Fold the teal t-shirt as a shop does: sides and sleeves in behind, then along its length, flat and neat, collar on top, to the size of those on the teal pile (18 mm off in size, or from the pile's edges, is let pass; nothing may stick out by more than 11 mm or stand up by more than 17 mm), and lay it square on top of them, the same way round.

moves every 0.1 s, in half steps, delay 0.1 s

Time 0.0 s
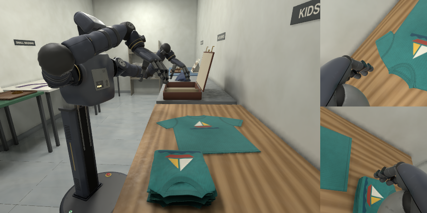C517 R495530442500600500593500462096t515488623i521606624m504606625r487607622l472604602e427506388 L535546563500600500407500538096t515512623i521394624m504394625r488393622l472396602e477545627

hold
B502500505
B507500519
L501500502 B513500538
R507502503 B518501554
L503504505 B521501562
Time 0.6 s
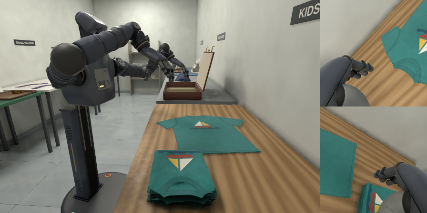C517 R503530448500600500595500469096t515488623i521606624m504606625r487607622l472604602e436506389 L534546572500600500405500531096t515512623i521394624m504394625r488393622l472396602e473545630

B521501563
R498498501 B519501558
B516501547
B511501530
R498500497 L501498497 B504500512
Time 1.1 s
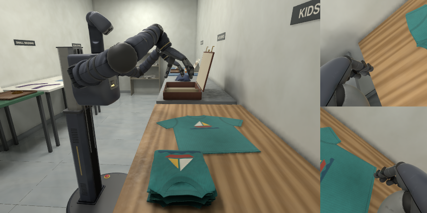C517 R525530470500600500599500489096t515488623i521606624m504606625r487607622l472604602e473506399 L529546598500600500401500511096t515512623i521394624m504394625r488393622l472396602e456545642

R497500495 L500498496
hold
hold
hold
R504502500t500501500i500499500m500499500r500499500 L504502500t500499500i500501500m500501500r500501500
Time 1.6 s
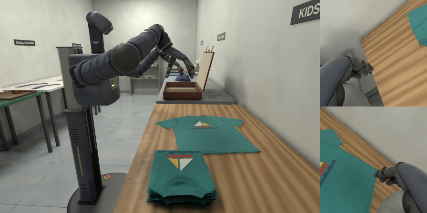C517 R526530471500600500600500490096t515488623i521606624m504606625r487607622l472604602e476506400 L529546598500600500400500510096t515512623i521394624m504394625r488393622l472396602e455545643

R510510494t500509501i500491501m500491500r500491500l500493504 L508506490t500491501i500509501m500509500r500509500l500507504
R519518489t500512501i500487501m500488500r500488500l500491505 L516512481t500488501i500513501m500512500r500512500l500509505
R527526483500498500500t500515501i500486501m500488500r500488500l501491504 L527518474500498500500t500485501i500514501m500512500r500512500l500509504
R535530481t500513500i500488500m500488500r500488500l501490504 L532522471t500487500i500512500m500512500r500512500l501510504
R539534479500498500500t500512500i500489500m500488500r500488500l500492502 L534524468500498500500t500488500i500511500m500512500r500512500l501508502
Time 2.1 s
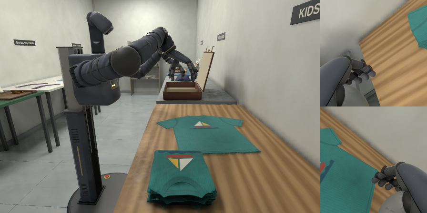C517 R531535468500600500600500491070t515505625i521588626m504591625r488591622l473593608e475510398 L534550594500600500400500509070t515495625i521412626m504409625r488409622l472407608e462548640

R539536479500498500500t500506500i500491500m500488500r500489500l500491502 L535526465500498500500t500494500i500509500m500512500r500512500l500509502
R542538477500498500500t500505500i500495500m500495500r500495500 L537528461500496500500t500495500i500505500m500505500r500505500
R545540475500496500500t499500500i500500499m500500499r500496500l500495500 L541530459t500499500i500500499m500499500r500504500l500505500
R549544473t500510499i500496499m500498499r500498500 L544532457t500489499i500505499m500502499
R551546472501498497500t500502500i500499500m500498500l500499500 L546534456499498498500t500498500i500501500m500503500l500501500
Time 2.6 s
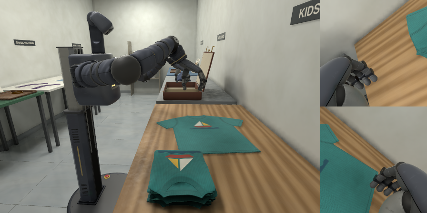C517 R543545461499600500600501494053t515513624i521580625m504582625r488580622l473582609e475516397 L545557583499600500400499507052t515486624i521420625m504418625r488420622l473418609e473554631

R552548471501498497500t501508499i500495500m500497500e501524497 L546534453499496498500t500492499i500505500
R554548470500496500500t500498500i500501500e503520501 L548534452500496500500t500503500i500499500
R554550470500496500500l500499500e504518502 L548536452502496499500l500501500
R555550471m500500501 L550538451
R557550470499498498500 L550536451499496498500
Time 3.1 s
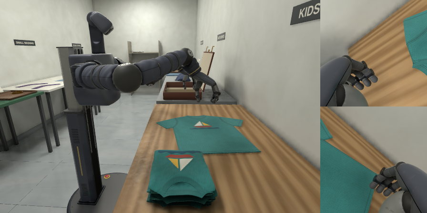C517 R556557454499600500600501497048t515516624i521579625m504579625r488580622l472582610e476521397 L556566572500600500400499504048t515485624i521422625m504421625r488420622l472418610e481559621

R554548470499496498500 L548536452
R554550470 L548536452500496500500
R554548470502498499500 L548534452
R552548471502496499500 L546534453
R551546472 L546534456501498497500
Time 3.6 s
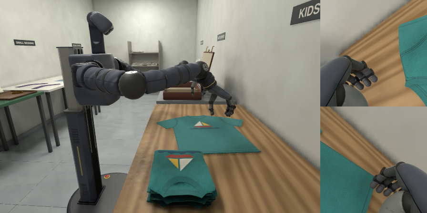C517 R573572445499600500600501500049t515515624i521579625m504579626r488580622l472581610e480529401 L571577557499600500400499501049t515485624i521421625m504421625r488420622l472419610e492563606

R550544474499498498500 L544534457499496498500
R548542475499498498500 L541530459499496498500
R544540476 L539528460
R540536478499498498500 L537528464502498499500
R537532480 L534524468500498500500
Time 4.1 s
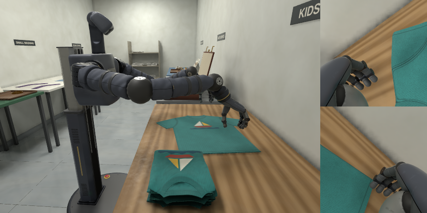C517 R585583438500600500600500502049t515515624i521579625m504579626r488580622l472581610e486535409 L582585546499600500400500498049t515485624i521421625m504421625r488420622l472419610e497564593

R534530482500498500500 L531520470500498500500
R530526484500498500500 L526518473499498498500
R525522487 L521516480
R514512492 L512508488500498500500
hold
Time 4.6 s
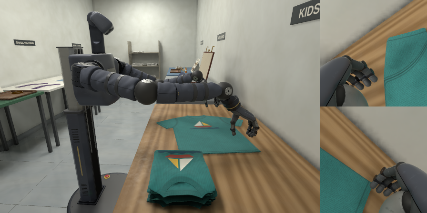C517 R592590434499600500600501503049t515515624i521579625m504579626r488580622l472581610e490538417 L588590540499600500400499497049t515485624i521421625m504421625r488420622l472419610e500563585

hold
L498500501
R500500500
hold
R500506500 L500506500
R498516501 L501518497
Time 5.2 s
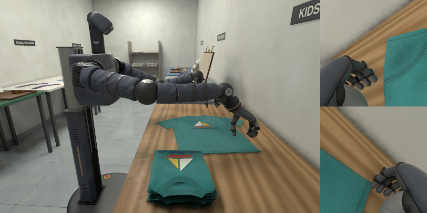C517 R592590434500600500600500503049t515515624i521579625m504579626r488580622l472581610e490538417 L588590540499600500400499496049t515485624i521421625m504421625r488420622l472419610e500563585

R498528501 L499530494
R500536500e501510506 L500536493
R500540500 L500538493
R500540500 L500538493
R498538501 L499536494
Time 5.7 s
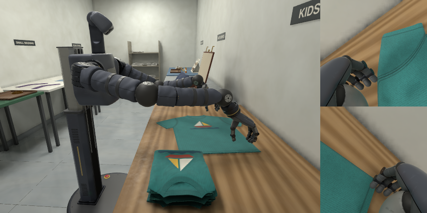C517 R592597434500600500600500503049t515515624i521579625m504579626r488580622l472581610e490540418 L588597539499600500400499496049t515485624i521421625m504421625r488420622l472419610e499565583

R500532500 L500532496
R500526500 L498528497
R500522500 L499522498
R498518501 L500516500
R500512500 L501512502
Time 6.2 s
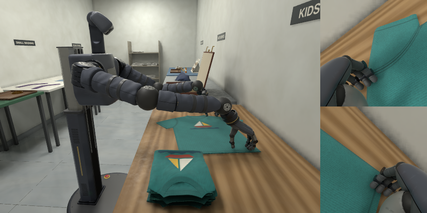C517 R592605434500600500600500503049t515515624i521579625m504579626r488580622l472581610e490545420 L588605538499600500400499496049t515485624i521421625m504421625r488420622l472419610e498568582

R500508500 L500508500
R500506500 L500506500
Rm500501500
hold
Ri500500501 L500504500500500500500m500499500
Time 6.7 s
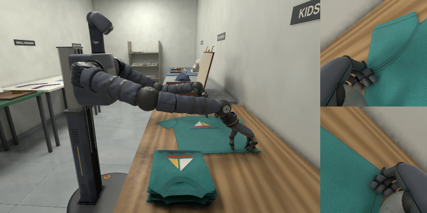C517 R592607435500600500600500503049t515515624i521579625m504579625r488580622l472581610e490545421 L588607538500600500400500496049t515485624i521421625m504421625r488420622l472419610e497569582

Rt500499501 Li500499501
hold
Rt500505500i500495500m500495500r500495500l500497500 Lt500495500i500505500m500505500r500505500l500503500
R499506498i500494500 L501506502
Ri500494500m500495500r500495500l500496500 Li500506500m500505500r500505500l500504500
Rt500504500i500494500m500495500r500495500l500496500 Lt500496500i500505500m500505500r500505500l500504500
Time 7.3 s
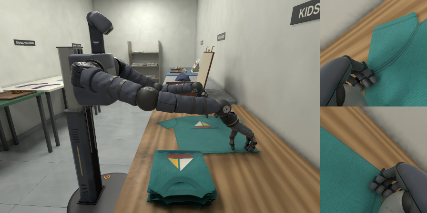C517 R592607435500600500600500503043t515517624i521575626m504575625r488576622l472579610e490545421 L588607538500600500400500496043t515482624i521424625m504424625r488424622l472421610e497569582

Rt500504500i500494500m500495500r500495500 L500506500i500505500r500505500
Rt500504500i500493500m500495500r500495500l500496500 Lt500497500i500505500m500504500r500505500l500504500
Rt500505500i500493500m500495500r500495500l500496500 Lt500496500i500505500m500504500r500505500l500504500
Ri500493499m500496500r500495500l500496500 Li500505500m500504500r500505500l500504500
Rt500505500i500493499m500495500r500495500l500496500 Lt500496500i500505500m500504500r500505500l500504500
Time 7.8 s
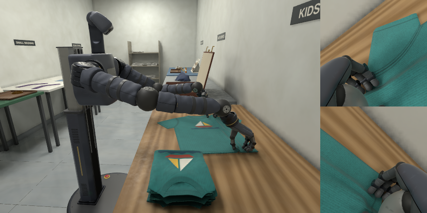C517 R592607435500600500600500503030t515522624i521566626m504568625r488569622l472573610e490545421 L588607538500600500400500496033t515479624i521431625m504431625r488432622l472427610e497569582

Rt500505500i500494500m500496500r500495500l500495500 Lt500496500i500505500m500504500r500505500l500505500
Rt500505500m500496500r500495500l500495500 Lt500496500i500505500m500504500r500505500l500505500
Rt500506500i500495500m500496500r500495500l500494500 Lt500496500i500505500m500504500r500505500l500506500
Rt500506500i500494500m500496501r500494500l500494500 Lt500495500i500505500m500504500r500505500l500506500
Rt500506500i500494500m500496501r500494500l500494500 Li500505500m500504500r500505500l500506500
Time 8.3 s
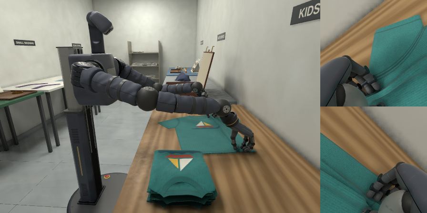C517 R592607435500600500600500503015t515529625i521557626m504560625r488560622l472565610e490545421 L588607538500600500400500496020t516473624i521440625m504438625r488440622l472435610e497569582

Rt500506500i500494500m500495500r500494500l500494500 Lt499495500i500505500m500504500r500505500l500506500
Rt500507500i500493499m500494500r500494500l501494500 Lt499495500i500505500m500504500r500505500l500506500
Rt500508499i500493498m500494499r500494500l501494500 Lt500495500i500505500m500504500r500506500l500506500
Rt500508499m500494500r500494500l500494500 Lt500494500i500505500m500504501r500506500l501506500
Rt500504499m500494500l500494499 Lt500494500i500506500m500504501r500506500l501506500
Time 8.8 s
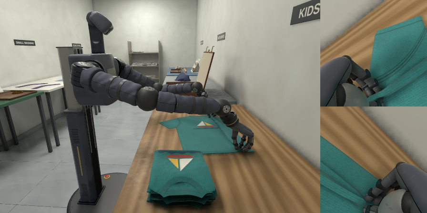C517 R592607435500600500600500503003t515534626i521551626m504553626r488550622l473555610e490545421 L588607538500600500400500496007t515467625i521447626m504444625r488449622l472445610e497569582

Ri500498500m500494500l500495499 Lt500493499i500506498m500505500l500505499
Rt501519494i499491497m500496497 Lt500494499m500506499
Rt503533487i498483493m501493495 Lt500496499i500502500m500506500
Rt505543478i497478489m501490493 Lt500494498i500503499m500501499
Rt505542478 Lt502479493i499510496m500504497
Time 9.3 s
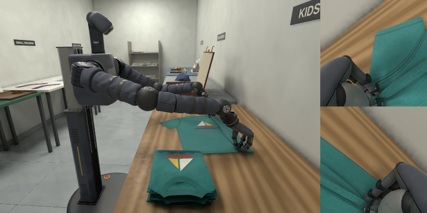C517 R592607435500600500600500503000t515535625i520550626m504551626r488547622l472549609e490545421 L588607538500600500400500496002t515467626i521450626m504450626r488453622l472451609e497569582

Lt504466486i497518492m500507495
Lt505458479i496523488m501511494
hold
hold
hold
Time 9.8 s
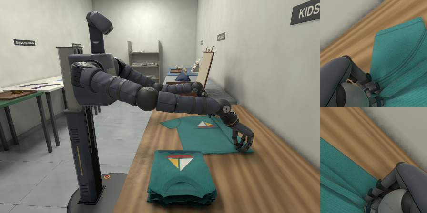C517 R592607435500600500600500503000t515536625i521551626m502551626r488547622l472549609e490545421 L588607538500600500400500496000t515464625i522450626m505448626r488453622l472451609e497569582

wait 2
R499498498500500500500 L501496502500500500500
R499488498499500498500 L501486502501500497500
R500476500501500497500 L504472502
R501464502500500496500 L503464501500502496500e507486512
R498458501500500496500 L503458501500502496500
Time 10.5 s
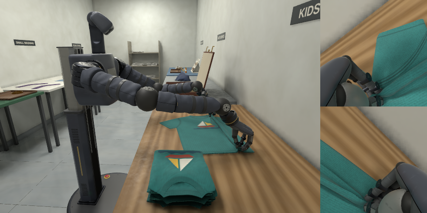C517 R592604435501600500600499503000t515537625i521551626m502551626r488547622l472549609e489544419 L589605538501600500400501496000t515463625i522450626m505448626r488453622l472451609e497569583

R498458501500502496500 L501456502500500496500
R498458501501502495500e495478480 L501456502500500496500
R498458501e494476483 L504458502500502496500
R498460501500500496500e496482486 L504460502500502496500
R500462500500500496500e494484487 L501462502500500496500
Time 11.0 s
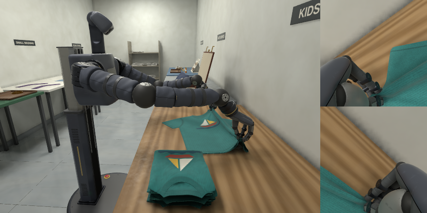C517 R592593435506600500600494502000t515537625i521551626m502551626r488547622l472549609e488539414 L589593538505600500400505498000t515463625i522450626m505448626r488453622l472451609e499565585

R498468501501500497500 L501468502500500496500
R498474501501500497500 L503476501501502497500
R500486500 L501486502
R500496500
L500500500
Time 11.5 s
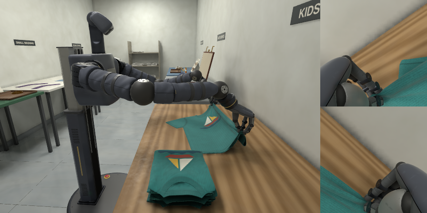C517 R592586435509600500600491502000t515537625i521551626m502551626r488547622l472549609e487536411 L590586539508600500400508499000t515463625i522450626m505448626r488453622l472451609e500563586

hold
hold
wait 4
R501488502499502498500 L501488502501500497500
R502476503500502496500 L505476504500500496500
R503468505 L509468506500502496500
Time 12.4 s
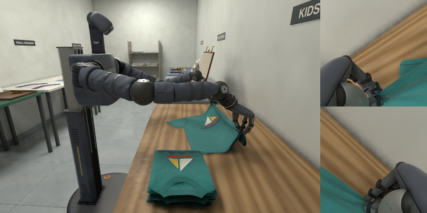C517 R592585435509600500600491502000t515537625i521551626m502551626r488547622l472549609e487536411 L590585539509600500400509499000t515463625i522450626m505448626r488453622l472451609e500562586

R503464505501502495500 L510466508501502495500
R504460507500502493500 L511460507500502493500
R504458507500502493500 L511456507500502493500
R506454506500502493500 L514452508500502493500
R507450508499502491500 L514450508499502491500
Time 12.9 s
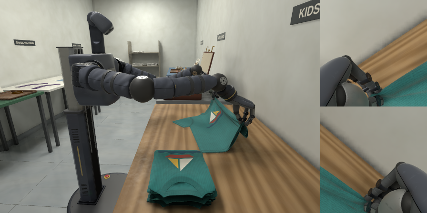C517 R594574437515599500599485500000t515537625i521551626m502551626r488547622l472549609e486532410 L594574541515599500401515500000t515463625i522450626m505448626r488453622l472451609e502558587

R507446508499502491500 L516448507499502491500
R507446508499502491500e502472499 L517446508499502491500
R509442506499502491500 L517442508499502491500
R509442506499502491500 L517442508501502490500
R510440508501504490500 L518440506500504488500
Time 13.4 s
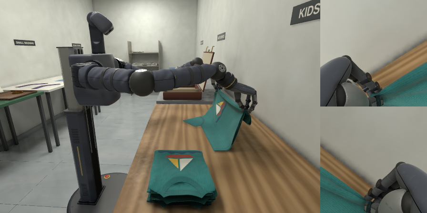C517 R596561439523597499597477498000t516537625i521551626m502551626r488547622l472549609e487527410 L598561543522598499402522502000t515463625i522450626m505448626r488453622l472451609e504553587

R510440505501504490500 L519440505498504489500
R510440505499502491500 L520440506499502491500e511464498
R512440504499502491500 L519440505501502490500
R512438504498502489500 L519440505500502488500
R512440504498502489500 L521440504498502489500
